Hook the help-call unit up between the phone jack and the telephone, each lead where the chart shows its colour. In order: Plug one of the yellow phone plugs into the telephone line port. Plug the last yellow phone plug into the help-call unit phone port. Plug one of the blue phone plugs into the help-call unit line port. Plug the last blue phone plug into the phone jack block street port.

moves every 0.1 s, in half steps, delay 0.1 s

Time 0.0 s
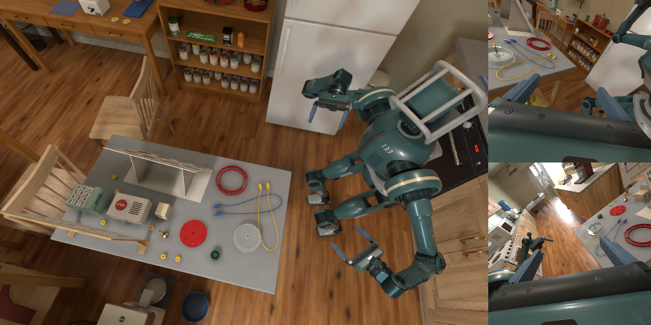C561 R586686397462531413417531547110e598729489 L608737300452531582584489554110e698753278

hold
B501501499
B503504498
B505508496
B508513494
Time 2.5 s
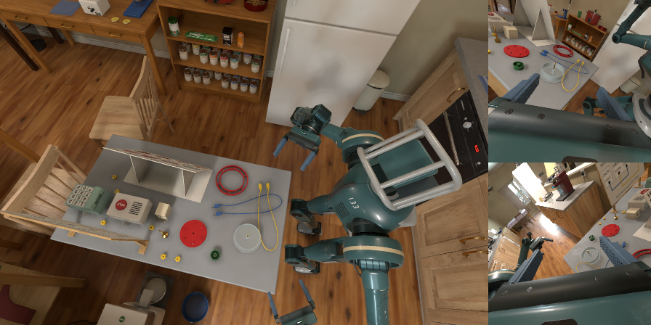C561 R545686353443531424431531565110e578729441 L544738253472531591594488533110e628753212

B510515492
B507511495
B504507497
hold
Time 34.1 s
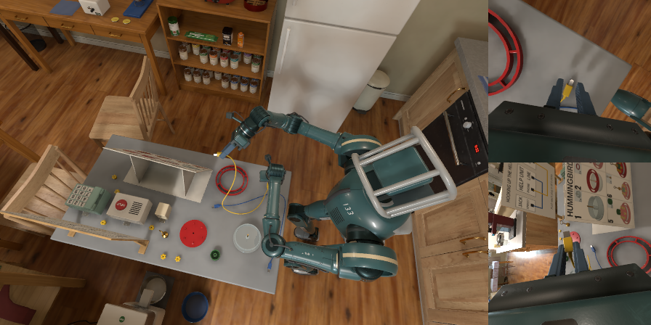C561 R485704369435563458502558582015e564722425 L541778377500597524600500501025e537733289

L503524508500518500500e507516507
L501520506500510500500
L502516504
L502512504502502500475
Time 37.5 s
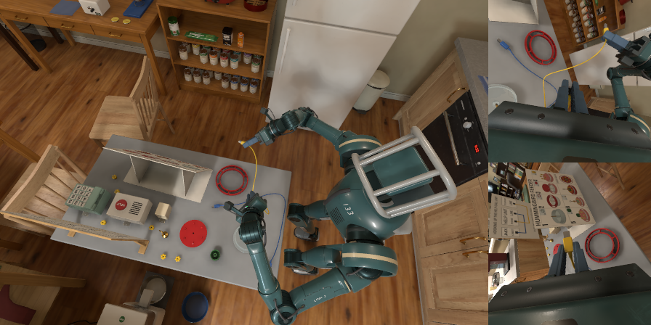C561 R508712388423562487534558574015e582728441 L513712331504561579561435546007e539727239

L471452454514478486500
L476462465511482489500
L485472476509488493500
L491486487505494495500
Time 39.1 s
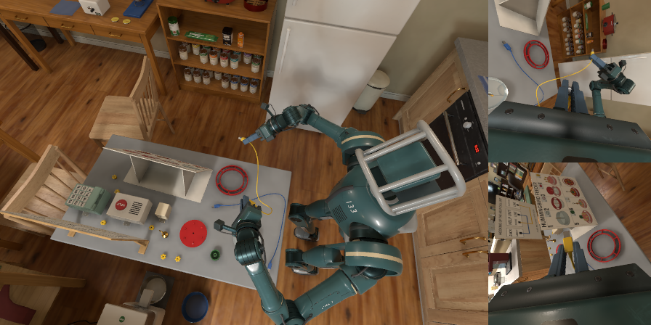C561 R508704388423562487534558574015e581722440 L507693321497551586544424547007e542719232

R500450500e496452498 L500450500e498454502
R500458500e498458500 L500458500e500460500
R500464500e500462500 L500464500e500464500
R500466500e500464500 L500466500e502466498
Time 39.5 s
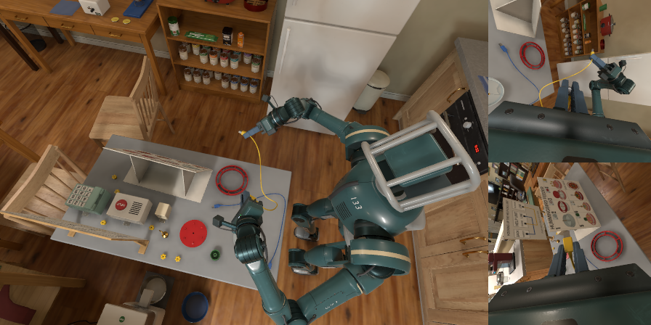C561 R508693388423562487534558574015e580712440 L507683321497551586544424547007e542708232

R500462500e500462500 L500462500e500462500
R500464500e500464500 L500464500e500464500
R500464502e500464498 L500462500e500464500
R500462500e500462498 L500462500e500462500
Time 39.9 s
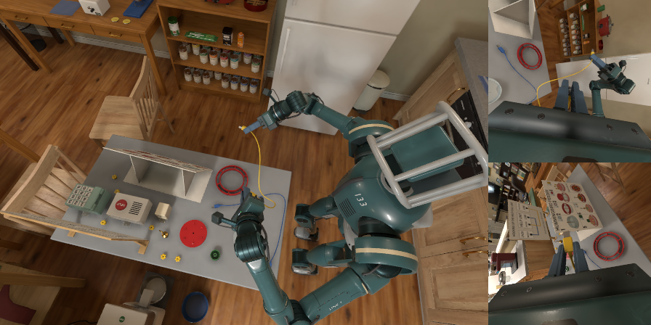C561 R508685388423562487534558574015e580704440 L507675321497551586544424547007e542700232

R500460500e500458500 L500460500e502460498
R500460500e500458500 L500460500e500460498
R500462500e500462500 L500462500e500462500
R500468500e502466500 L500468500e502466498
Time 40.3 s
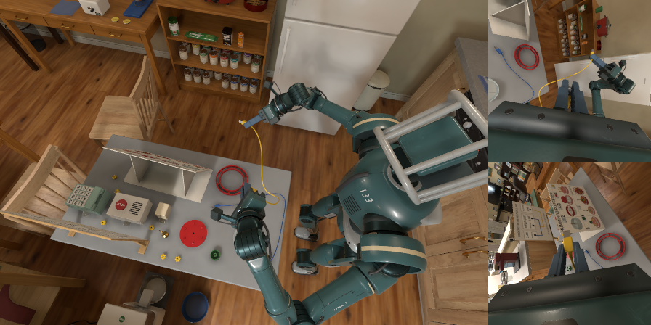C561 R508676388423562487534558574015e580695440 L507666321497551586544424547007e542692232

R500480500e506474501 L500480500e504476496
hold
L500500500
hold
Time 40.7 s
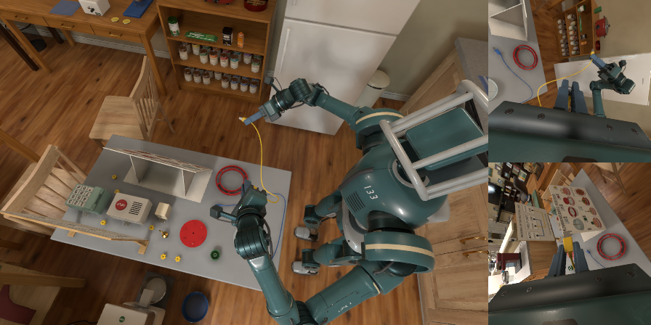C561 R508673388423562487534558574015e581690440 L507663321497551586544424547007e542686231

hold
hold
hold
B499499502
B498497506
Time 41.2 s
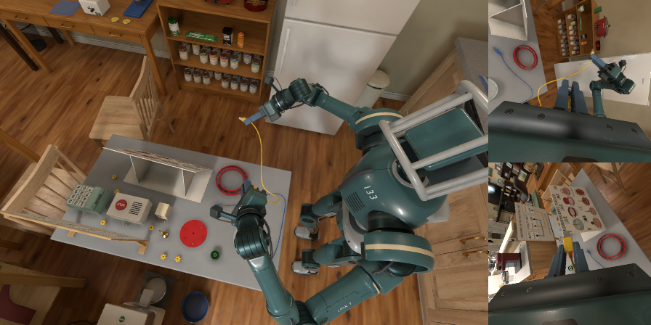C561 R508673388423562487534558574015e581690440 L507663321497551586544424547007e542686231

B496496510
B494494515
B492492520
B490490524
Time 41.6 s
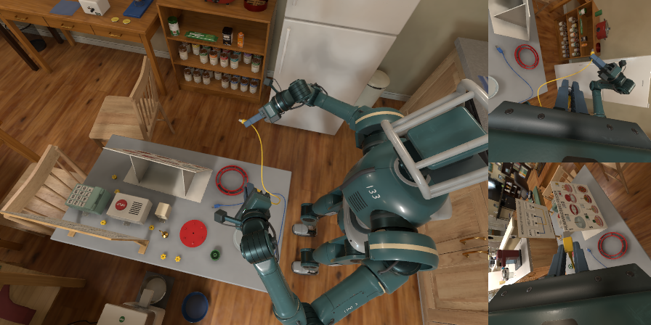C561 R508673385424562484531558576015e580690440 L509663318494551586543424549007e547686230

B489489528
B487487533
B486485537
B484483541
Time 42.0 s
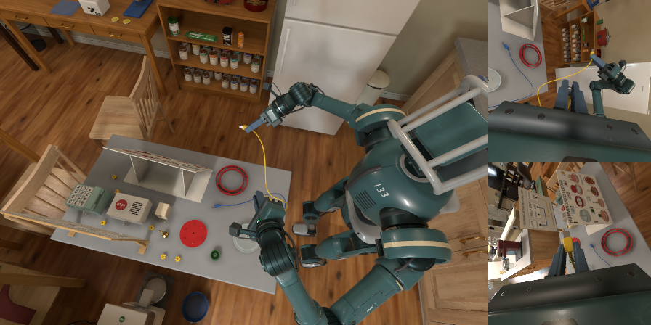C561 R509673378425562477524558578015e575690440 L516663311486551585538424553007e561686228

B483482544
B482480548
B480479552
B479477556
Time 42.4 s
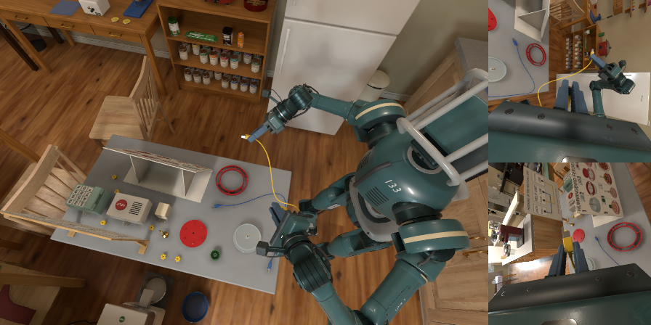C561 R511673367429562467513558581015e569690438 L528663302474551582530424557007e583686226

B478475559
B476474562
B475473566
B474471569
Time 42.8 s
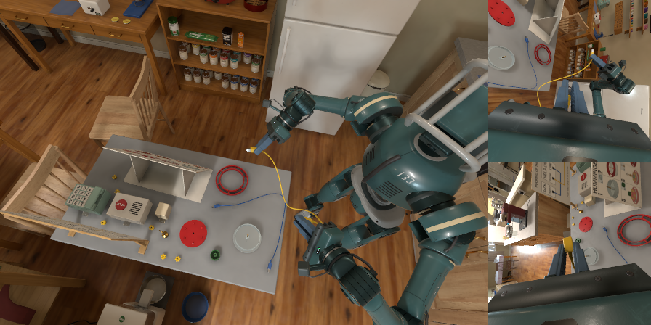C561 R516673354437562454498558582015e560690434 L545663294460551576519424562007e612686228

B473470572
R500500502 B473469574
B472468575
B471467578
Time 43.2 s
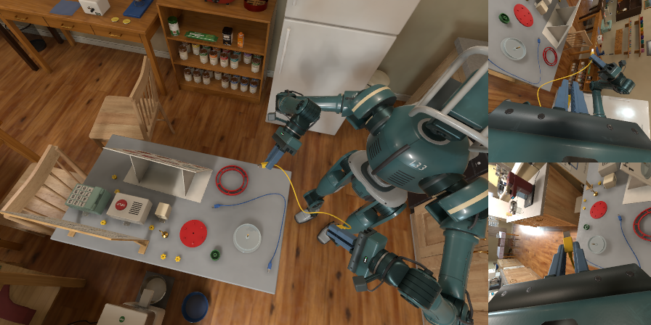C561 R526673340448562441480558579015e551690428 L567662287444551565505424565007e647686238

B470467580
B470466581
B469465583
B469464585
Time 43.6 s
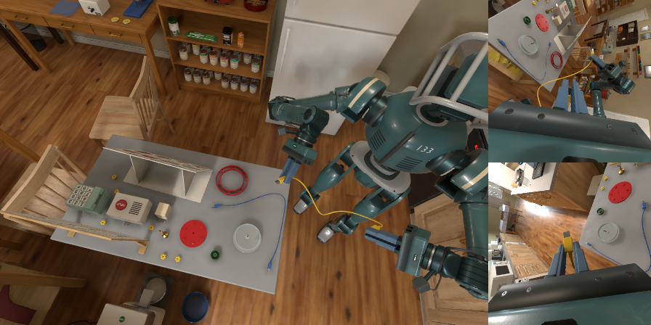C561 R540673327464562431461558572015e543690419 L593662286430551549489424564007e681686257

B469464585
B469464585
B468463586
B468463586
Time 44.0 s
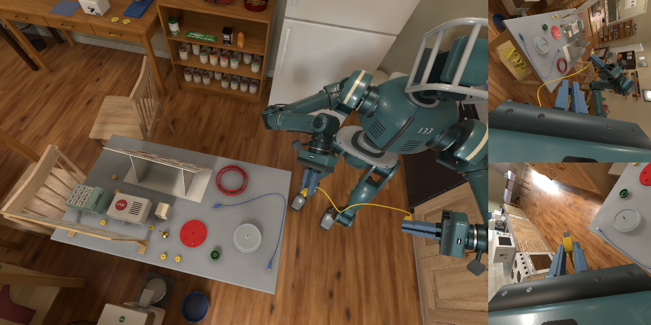C561 R557673318483562424444558559015e537690407 L619662291419551529473424559007e712686287

B468463587
B469464586
B469464585
B469464586
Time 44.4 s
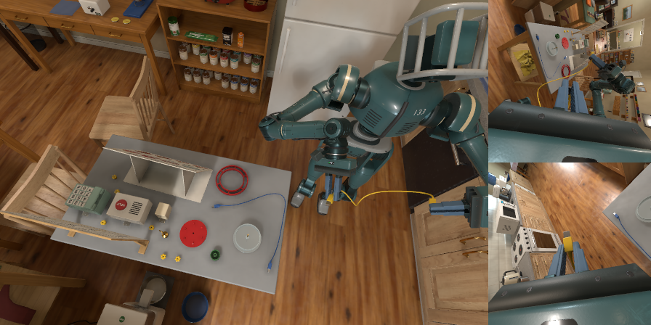C561 R577673313504562422430558543015e534690394 L644662304414551507458424550007e734686324

B469465584
B469465583
B470466581
B471467579
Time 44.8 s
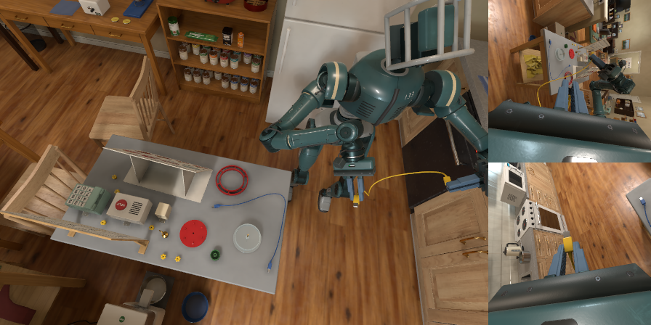C561 R597673314523562425422558524015e534690381 L664662322415551485447424538007e746686364

B471467578
B472468576
B473469573
B474471570
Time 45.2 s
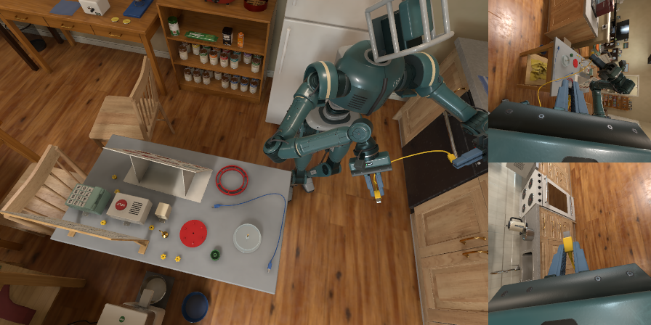C561 R614673319540562433418558504015e538690369 L677662342421551466440424524007e748686403

B474472568
B475473565
B477474561
B479476557
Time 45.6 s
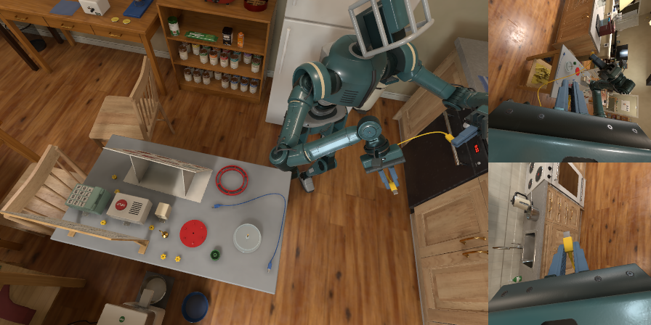C561 R628673326553562443419558488015e543690360 L685662362430551450436424511007e741686437

B479478555
B480480551
B482481548
B483482544
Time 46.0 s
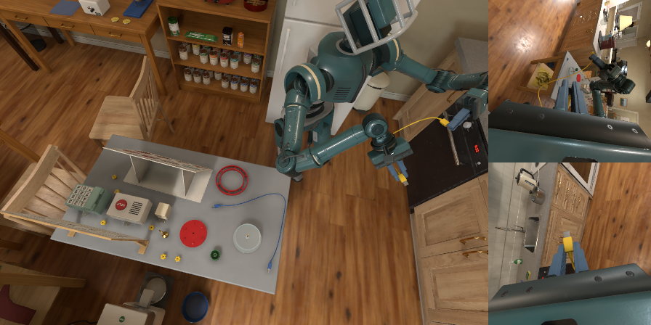C561 R638673334562562452422558475015e549690353 L688662379439551440435424501007e731686463

B485484539
B486485535
B488487532
B489489527
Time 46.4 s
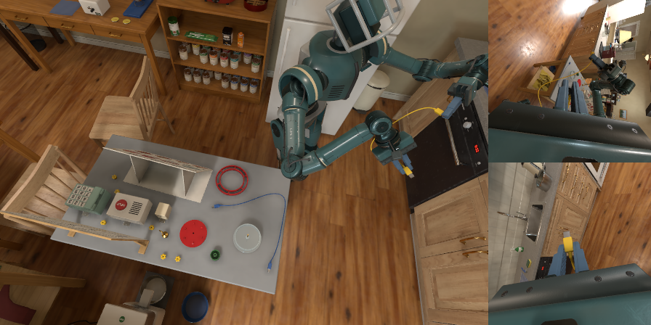C561 R644673341567562460426558466015e554690349 L688662391446551433436424493007e721686480

B491491523
B493493518
B495495514
B497496509
